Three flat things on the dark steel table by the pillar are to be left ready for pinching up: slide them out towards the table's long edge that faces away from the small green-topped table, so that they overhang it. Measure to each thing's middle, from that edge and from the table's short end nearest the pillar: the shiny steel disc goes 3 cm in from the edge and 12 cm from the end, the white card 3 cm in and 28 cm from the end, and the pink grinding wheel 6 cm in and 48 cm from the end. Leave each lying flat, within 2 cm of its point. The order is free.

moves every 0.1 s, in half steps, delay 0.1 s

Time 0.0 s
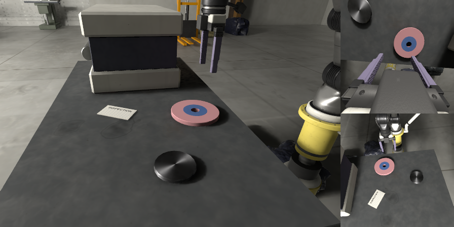C529 R529547407500600500478500598080e601473413

hold
R490512503
R476532510
R461552516499500503500
R449566519
R442572523500500504500
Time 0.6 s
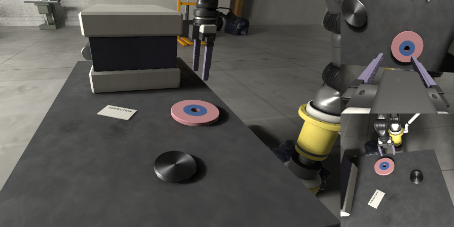C529 R521558410499600500478500598080e592479414

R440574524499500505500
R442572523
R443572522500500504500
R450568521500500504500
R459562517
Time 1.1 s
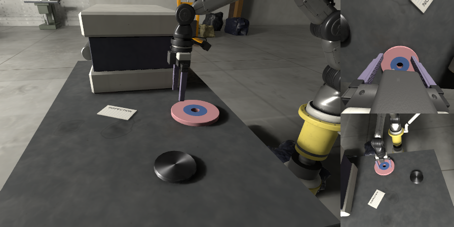C529 R505578416496600499478500598080e577492416

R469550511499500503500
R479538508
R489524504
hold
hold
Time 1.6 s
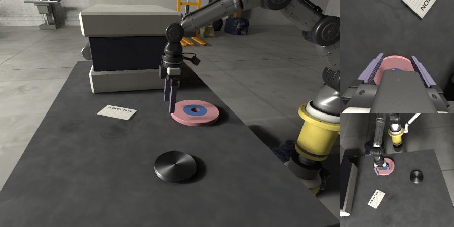C529 R500587418495600499478500598080e572498418

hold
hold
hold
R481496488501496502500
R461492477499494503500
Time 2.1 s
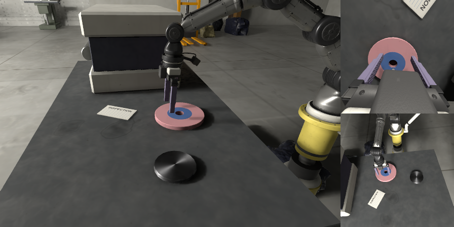C529 R498586417494600499477500597080e571499417

R451494473498492501500
R451498473499492503500
R462504479
R476508487500496500500
R487506494
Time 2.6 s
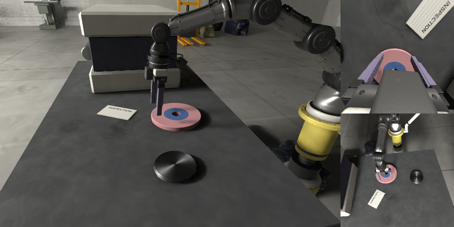C529 R488587411493600498472500596080e563509414

R496502498
hold
hold
R482516490498498508500
R466530483495498515500
R477532488497498511500
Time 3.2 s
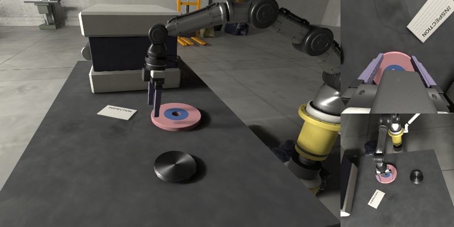C529 R485589409489599497470500596080e562511413

R492524498
R502522499
R507520503
R512510504
R520502507
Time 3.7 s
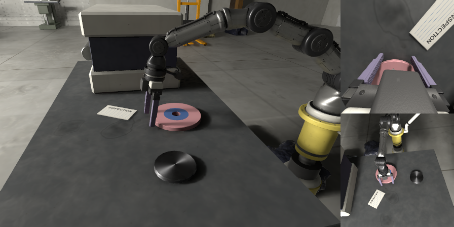C529 R483596408486599496470500595080e562512413

R530500508499500498500
R539500511501500497500
R558502519501500495500
R574504523
R591504527502500492500
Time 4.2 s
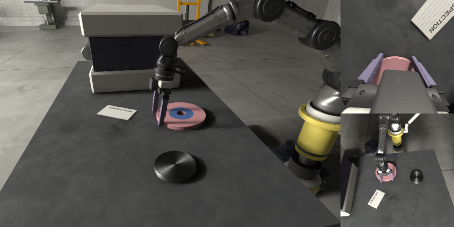C529 R494595411487599496470500595080e570501415

R599502529502500492500
R597502530502500492500
R591502527502500492500
R576502522502500492500
R564502518
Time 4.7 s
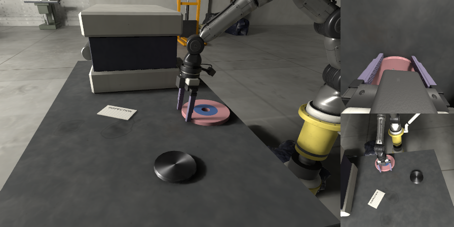C529 R518596419491600497470500595080e583489419

R548500513501500495500
R531500509
R517502506
hold
hold
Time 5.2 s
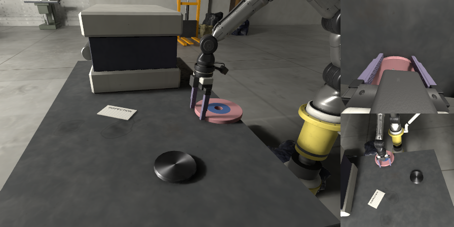C529 R527596422494600498470500595080e587486420

hold
R495484499
R485468498
R463454497499504505500
R443450499497506511460
R421456501497510514460
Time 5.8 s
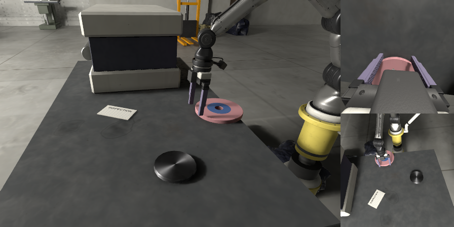C529 R522588421491600497472500596080e587485419

R404466504495512519460
R397480503494512522460
R393488504496514521470
R392494502496514521500
R393498501497512523500
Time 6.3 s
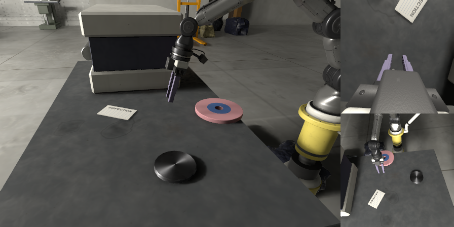C529 R494581422474596495483500599020e576494421

R393504501498514524500
R394508503498514524500
R394512503499512522500
R397516503499512522500
R409520503501512521500
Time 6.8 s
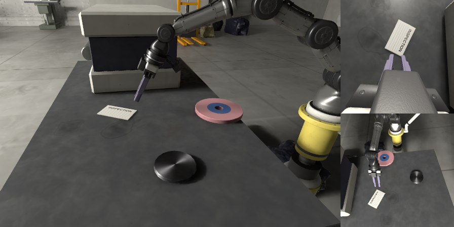C529 R465583422454589498496500600020e563511420

R424522501501510518500
R444524501501506513500
R465520500501504509500
R481510500
hold
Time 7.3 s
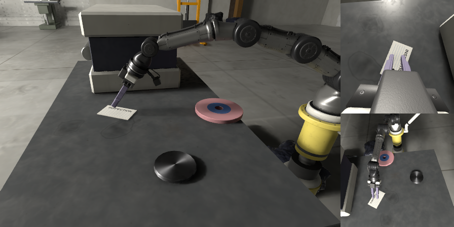C529 R449589422444583502503500600020e556525419

hold
hold
R498510501498500501500
R497524502
R495530503501502502500
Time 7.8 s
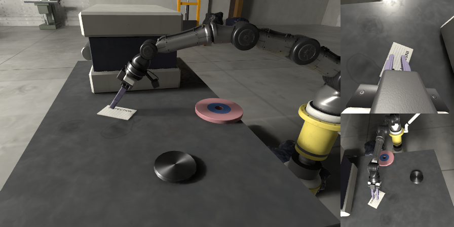C529 R448592422443582501503500600020e556527419

R496520500
R496512498
R496508500
R498508501
R502506499499500498500
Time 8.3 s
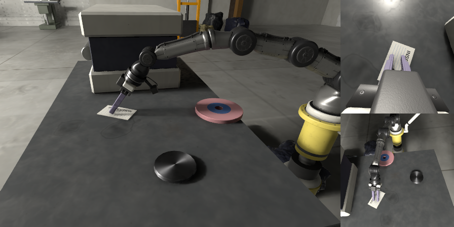C529 R447595422443582502504500600020e555530419

R509508495499500494500
R515512494499498491500
R523516491500498488500
R531518489499500487500
R540520485500500484500
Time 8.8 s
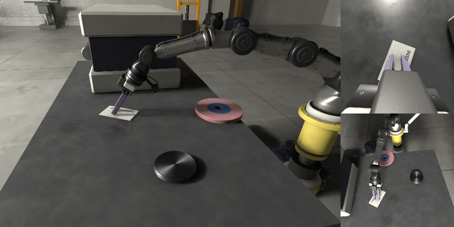C529 R451595421448585501503500600020e555528418

R546524484499500479500
R556526481499500475500
R568528478498500473500
R578530474498500473500
R581530472500500472500
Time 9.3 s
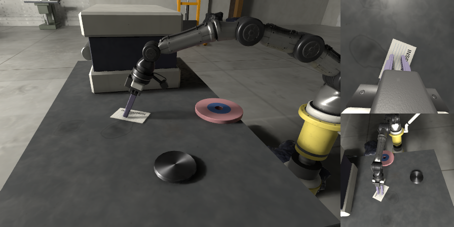C529 R465596416463593501503500600020e558520416

R583530471500500472500
R586530472499500475500
R586528472498500480500
R584526473499500487500
R584524473
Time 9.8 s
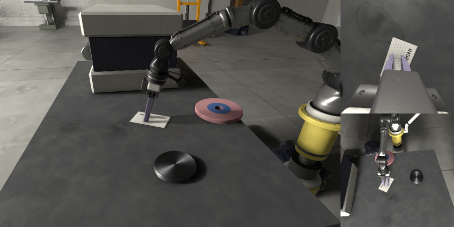C529 R484596409476597501503500600020e566507412

R584522473499500491500
R582522474
R581520475
R581520475
R581518475
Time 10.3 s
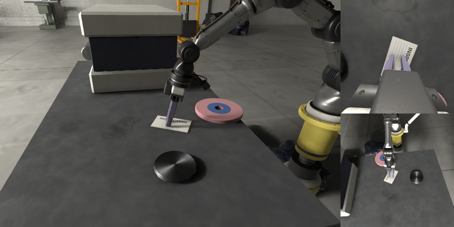C529 R503596402478597501503500600020e578494409

R581516475
R581516475
R579516476
R580516473
R580516473
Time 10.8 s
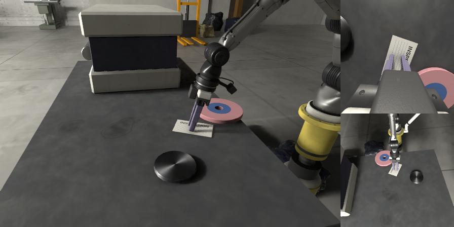C529 R523596396478598501503500600020e589486406

R579514476
R579514476
R579514476
R579512476
R579512476
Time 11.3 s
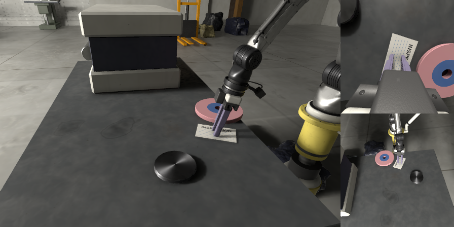C529 R542596389479598500503500600020e601480403

R577512477
R577512477
R574514476
R573514477
R564512483
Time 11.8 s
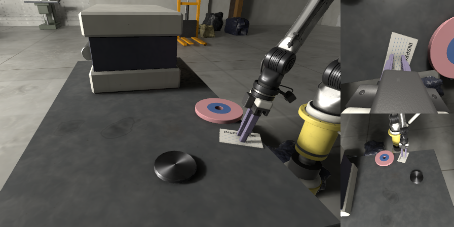C529 R560596383479598500503500600020e613477401

R551512488
R533510492
R518510499
hold
hold
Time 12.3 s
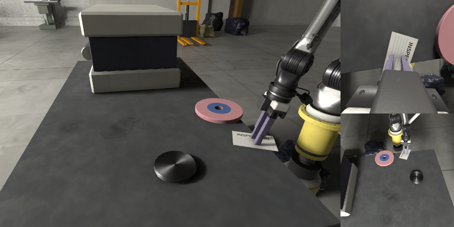C529 R567596381479598500503500600020e617476401

R503484501
R503468501
R479454492
R456450484500502500540
R433456477501504502500
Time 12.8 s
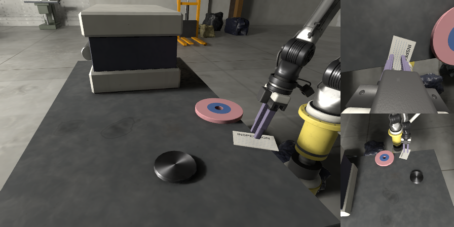C529 R562587379480598500504500600023e619473403

R416466473
R410476470501502502500
R407482469499504503500
R404488469499504503500
R404494469499504503500
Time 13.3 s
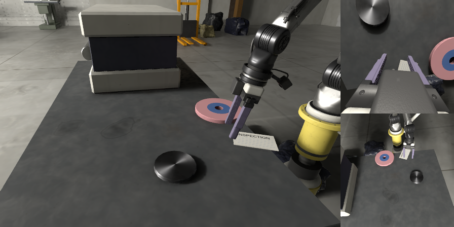C529 R538581371479598501507500600060e604478397

R406498468
R406500468499502503500
R406504468500504504500
R407508469
R407510469501504502500
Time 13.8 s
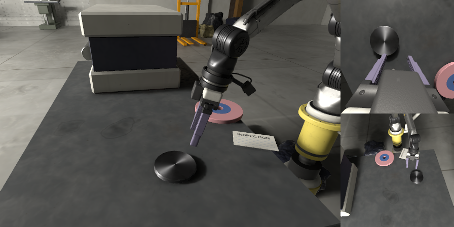C529 R512581361477597502510500600060e586491389

R408514471499504503500
R418518472
R430520477499502503500
R450520483
R468518489
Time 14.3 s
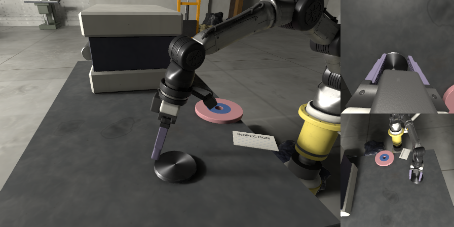C529 R491586355476597503513500599060e571510383

R483510494
hold
hold
hold
R499520498500502500500
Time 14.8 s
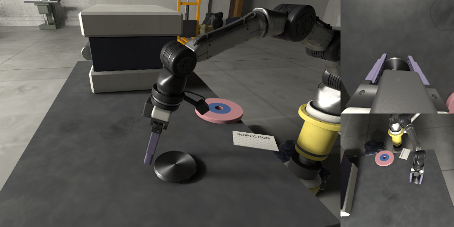C529 R489588354476597503513500599060e569512382

R499538498
R503536498
R506524499
R513512499
R520504498
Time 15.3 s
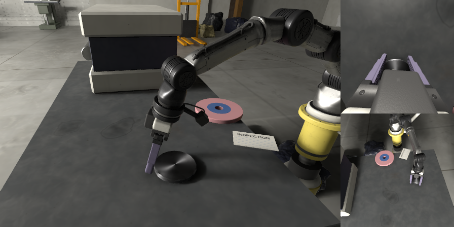C529 R491595353476597503513500599060e569514381

R532500495501500497500
R545502494500500496500
R567502491499500494500
R582502488499500491500
R596502485499500491500
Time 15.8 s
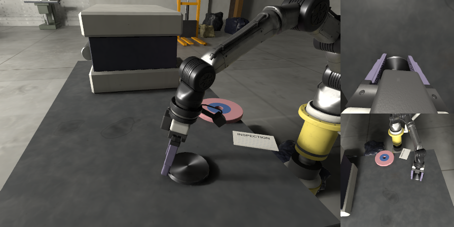C529 R504595352479598503513500599061e577504381

R607504485499500491500
R615504485500500488500
R612504484498500489500
R612502484498500489500
R610502485500500488500
